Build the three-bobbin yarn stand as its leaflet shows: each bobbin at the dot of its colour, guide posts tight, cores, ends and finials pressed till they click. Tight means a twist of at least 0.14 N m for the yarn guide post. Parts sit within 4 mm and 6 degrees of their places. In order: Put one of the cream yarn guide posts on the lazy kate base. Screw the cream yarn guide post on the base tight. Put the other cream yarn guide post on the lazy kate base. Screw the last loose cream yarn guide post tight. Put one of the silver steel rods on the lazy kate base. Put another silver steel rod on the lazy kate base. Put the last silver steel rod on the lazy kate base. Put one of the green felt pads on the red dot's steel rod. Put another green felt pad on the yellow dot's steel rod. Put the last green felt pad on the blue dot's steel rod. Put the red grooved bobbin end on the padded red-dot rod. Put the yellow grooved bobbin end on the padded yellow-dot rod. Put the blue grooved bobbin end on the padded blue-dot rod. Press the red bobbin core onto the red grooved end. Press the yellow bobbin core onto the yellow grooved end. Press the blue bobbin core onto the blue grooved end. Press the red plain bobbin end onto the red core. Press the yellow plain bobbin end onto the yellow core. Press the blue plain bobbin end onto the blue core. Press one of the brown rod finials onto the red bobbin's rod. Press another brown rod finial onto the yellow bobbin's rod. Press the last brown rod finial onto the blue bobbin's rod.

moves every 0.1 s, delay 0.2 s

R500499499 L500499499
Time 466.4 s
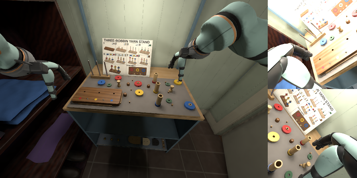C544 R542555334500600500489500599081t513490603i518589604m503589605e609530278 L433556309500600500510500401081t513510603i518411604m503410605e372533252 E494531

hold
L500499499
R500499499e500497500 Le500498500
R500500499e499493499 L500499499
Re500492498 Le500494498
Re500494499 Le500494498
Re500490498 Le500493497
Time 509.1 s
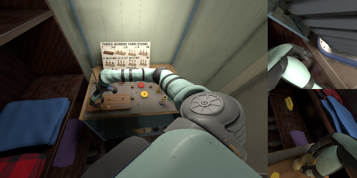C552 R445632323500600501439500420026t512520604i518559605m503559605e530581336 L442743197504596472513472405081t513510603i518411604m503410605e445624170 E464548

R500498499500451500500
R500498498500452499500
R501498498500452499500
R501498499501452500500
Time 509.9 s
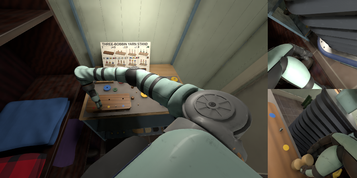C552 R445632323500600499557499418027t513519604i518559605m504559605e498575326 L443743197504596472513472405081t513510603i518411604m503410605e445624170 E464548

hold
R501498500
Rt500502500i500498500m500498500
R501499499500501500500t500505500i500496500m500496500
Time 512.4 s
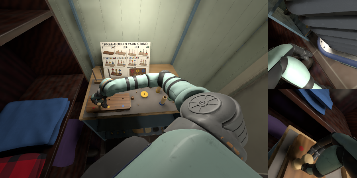C552 R445632323500600499409501541018t512524604i517556605m503553605e537590333 L442743197504596472513472405081t513510603i518411604m503410605e445624170 E464548

R500498499501528500500
Rt503515495i500489497
hold
hold
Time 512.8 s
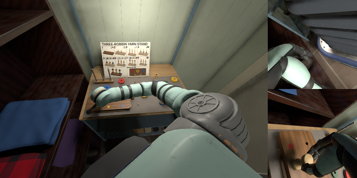C552 R445632323500600499440500580018t512524604i517556605m503553605e531596328 L443744197504596472513472405081t513510603i518411604m503410605e445624170 E464548

R500499499t501508498i499494498m500498499
R500499499501497500500t499500500i499500500m499500500
R500499499500490500500t500499500i500501500m500501500
R500499500500481500500t500498500i500502500m500502500
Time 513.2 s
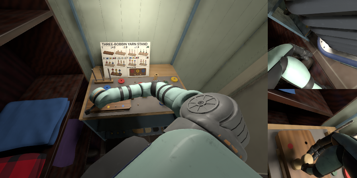C552 R445632323500600500440500580018t512524604i518556605m503553605e530596328 L442744197504596472513472405081t513510603i518411604m503410605e445624170 E464548

R500499500500468500500t500498500i500502500m501503500
R501499499500458500500t500498500i500503500m500503500
R502499500500453500500t500498500i500501500
R501498500499452500500m500502500
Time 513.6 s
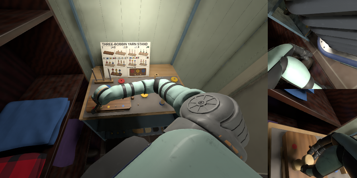C552 R445632323500600501410500544024t512521604i517559605m503557605e537589333 L442744197504596472513472405081t513510603i518411604m503410605e445624170 E464548

R501498500499452500500
R500498501499452500500e494484507
R499498501499452501500m500501500
R500498500499452501500
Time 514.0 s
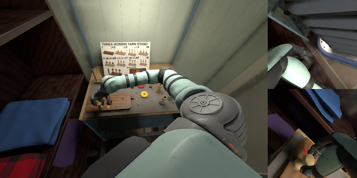C552 R445632323501600501404501472027t512519604i517559605m503558605e538579338 L442743197504596472513472405081t513510603i518411604m503410605e445624170 E464548

R500497499499452500500
R500497499499452499500
R500498498499452499500
R500498498500451500500
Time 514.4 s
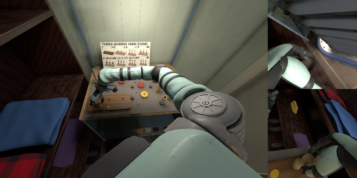C552 R445632323500600500440500420027t512519604i517559605m503559605e526578337 L442743197504596472513472405081t513510603i518411604m503410605e445624170 E464548

R501498499500451500500
R501499499500451499500
R500499498501452499500
R500498499501455500500
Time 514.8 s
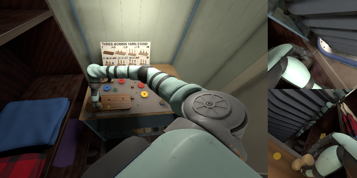C552 R445632323499600499509499400027t512519604i517559605m503559605e507576331 L443743197504596472513472405081t513510603i518411604m503410605e445624170 E464548

R501498499501472500500
R501498499501490499500
hold
hold
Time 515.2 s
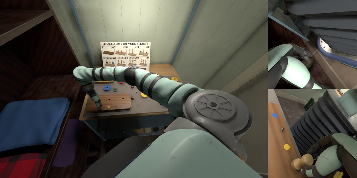C552 R445632323500600499558500418027t512519604i517559605m503559605e498573326 L443744197504596472513472405081t513510603i518411604m503410605e446624170 E464548

hold
hold
R501499499500501500500t500505500i500495500m500496500
R501499499500502500500
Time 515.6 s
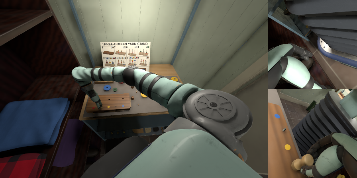C552 R445632323500600500558500419027t512519604i517559605m503559605e497573326 L443743197504596472513472405081t513510603i518411604m503410605e445624170 E464548

R502499500500503500500t500505500i500495500m500496500
R502498500500506500500t501505499i500496499m500499500
R501498500500513500500t502517494i500489496m500496498
R501499500500521500500t504528489i499482493m500493497
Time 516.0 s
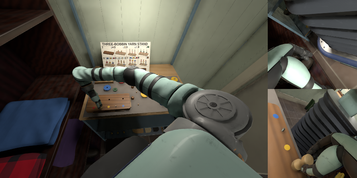C552 R445632323500600500553500415021t512522605i517556606m503555605e499573327 L443743197504596472513472405081t513510603i518411604m503410605e445624170 E464548

R502499500500532501500t504523491i499485494m500494497
R502498499500542501500t504517494i499488496m501497499
R501498499500546500500t504518494i500487496m501497499
R501498499500546500500t504520493i500486495e542506513
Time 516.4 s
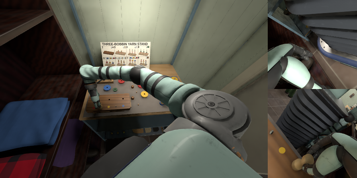C552 R445632323500600500508500400017t511524604i517555605m503554604e510576332 L443743197504596472513472405081t513510603i518411604m503410605e445624170 E464548

R501498499500547501500t504522492i499485495m500496499
R501499499500547501500t504521493
R501499499499547501500t504520493i499486495
R501499499500547501500
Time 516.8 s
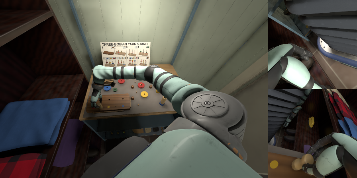C552 R445632323501600501441501419017t511525604i518555605m503554604e527579337 L442744197504596472513472405081t513510603i518411604m503410605e445624170 E464548

R501499499500547501500t504518494i499487496
R501499499500547501500m500497499
R501499499500547500500t504517494
R501499499500547500500e503520492
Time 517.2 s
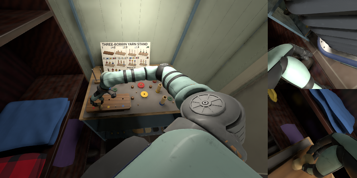C552 R445632323500600500402501479018t512525604i518555605m503554604e539578339 L442744197504596472513472405081t513510603i518411604m503410605e445624170 E464548

R500499499500547501500t504516495
R500499499501547501500
R500499500501547500500
R500499500501544500500
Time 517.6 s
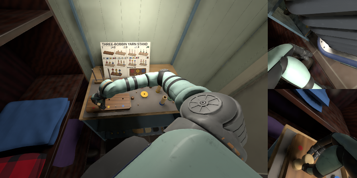C552 R445632323500600499413500549018t512525604i517556605m503554604e537587334 L442744197504596472513472405081t513510603i518411604m503410605e445624170 E464548

R500498500502528499500
hold
hold
R501498500500500500500
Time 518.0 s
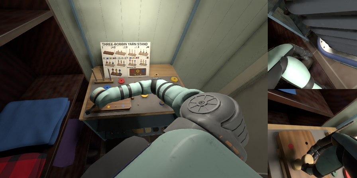C552 R445632323500600500441500580018t513524604i517555605m503554604e530594329 L443744197504596472513472405081t513510603i518411604m503410605e445624170 E464548

Rt502513496i500491497m500498499
R501499500500499500500t501504499i500497499m500499500
R501499500501497500500t500499500i500501500m500501500
R500499499501490500500t500499500m500502500
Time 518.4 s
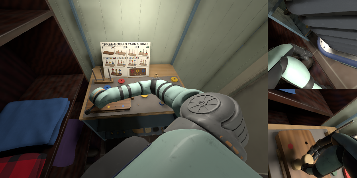C552 R445632323500600500440500580019t513523604i518556605m503554604e530594329 L442744197504596472513472405081t513510603i518411604m503410605e445624170 E464548

R500499499500481500500t500498500i500502500m500502500
R501499500499469500500t500498500i500502500m500503500
R501499500499458500500i500502500
R501498500500452500500t500498500
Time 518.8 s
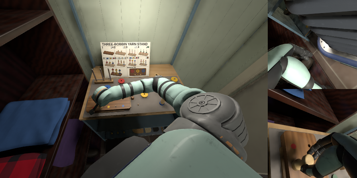C552 R445632323500600500419500559023t513521604i518558605m503556604e535589333 L442744197504596472513472405081t513510603i518411604m503410605e445624170 E464548

R501498500499452500500m500501500
R501498500499452501500m500501501
R500497500499452501500
R500497501499452500500m501501500
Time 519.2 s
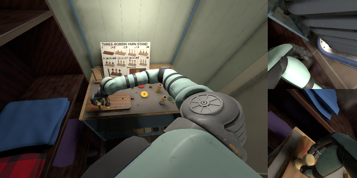C552 R445633323501600501402501481027t513520604i518559605m503558605e539578338 L442744197504596472513472405081t513510603i518411604m503410605e445624170 E464548

R500498500499452500500
R500497499499452500500
R500497499499452500500
R499498499499452500500
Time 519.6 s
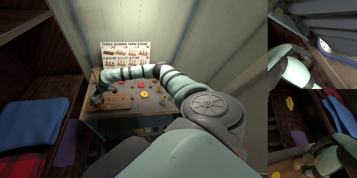C552 R445632323500600501440501420027t513519604i518559605m504559605e530576338 L442744197504596472513472405081t513510603i518411604m503410605e445624170 E464548

R500498498499452500500
R500498498500451500500
R500498498501451499500
R500498498501452499500
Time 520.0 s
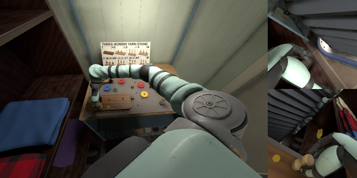C552 R445632323499600499509499400027t513519604i518559605m504559605e512575333 L443744197504596472513472405081t513510603i518411604m503410605e445624170 E464548

R501498499501455499500
R501498500501472499500
hold
R501499499500498500500
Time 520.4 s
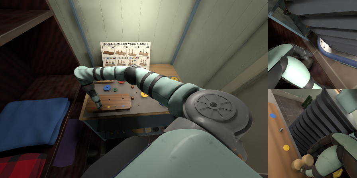C552 R445632323500600500557500418027t513519604i518559605m504559605e498573327 L443744197504596472513472405081t513510603i518411604m503410605e446624170 E464548

hold
hold
R501498499501501500500t500502500i500497500m500498500
R501498499501502500500t500505500i500495500m500496500
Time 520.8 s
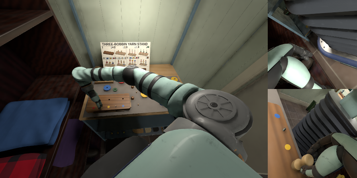C552 R445632323500600499558499419027t513519604i518559605m504559605e497573326 L443744197504596472513472405081t513510603i518411604m503410605e445624170 E464548

R501499500500503500500i500495500
R501499500499505500500t500504500i500496500m500496500
R501498499500512500500t501510497i500493497m500498499
R501499499500521500500t502522492i499485494m500495497
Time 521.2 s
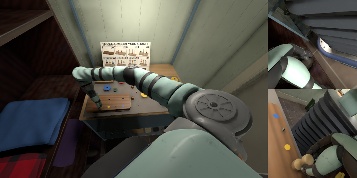C552 R445632323500600500554499416021t513522605i518556606m504555605e498573327 L443744197504596472513472405081t513510603i518411604m503410605e445624170 E464548

R502499500500533501500t504528488i499481493m500493497
R502498499500542500500t504526489i499482493
R502498499500546500500t504527489i499480493m500493498e541505517
R501498499500547501500t505526489i498481493
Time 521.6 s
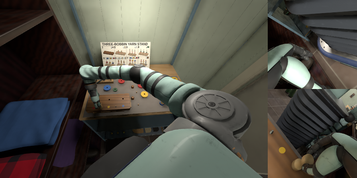C552 R445632323501600500500500400017t512525604i518554605m504554604e509575332 L443744197504596472513472405081t513510603i518411604m503410605e445624170 E464548

R501498499500547501500t505524491i498483494
R501499500499547501500t505522492i499485495m500495498
R501499500499547501500t504519493i500486495m500496498
R501499500500547501500t503517494i500487496m501497499
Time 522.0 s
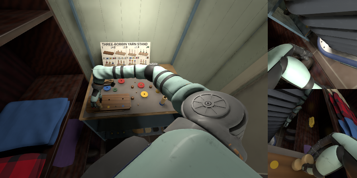C552 R445632323501600500433501425017t512524604i518555605m503553604e527577338 L442744197504596472513472405081t513510603i518411604m503410605e445624170 E464548

R501499499500547500500t503516495i499488496
R502499499500547500500t502515495m500498499
R502499499500547501500m500497499
R501499499500547501500
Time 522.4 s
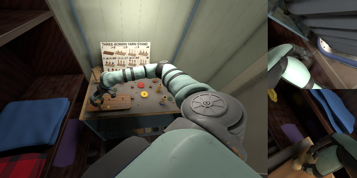C552 R445632323501600500402501479018t512525604i518555605m504554604e538574340 L442744197504596472513472405081t513510603i518411604m503410605e445624170 E464548

R500499499501547500500t504517495i499486496m500495499
R500499499501547500500t504518494i499485495
R500499499501547500500t504519494
R500499499501544500500t503518494
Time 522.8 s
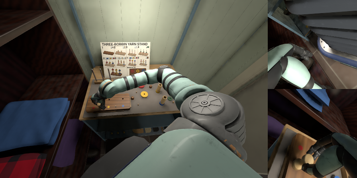C552 R445632323500600499413501549017t512525604i519555605m503554605e536583336 L442744197504596472513472405081t513510603i518411604m503410605e445624170 E464548

R500498500502528500500i498486495
Rt503517495m501497499
Rt504516495i498487496
Rt503511497i499491497m501499499
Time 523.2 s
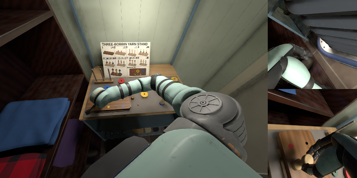C552 R445632323500600500441500580018t512524604i518555605m503554605e529589332 L443744197504596472513472405081t513510603i518411604m503410605e445624170 E464548

Rt502508498i500493498
R501499500500499500500t500503499i500498499m500499500
R501499499500497500500t499500500i500501500m499500500
R501499499500490500500t499499500m500501500
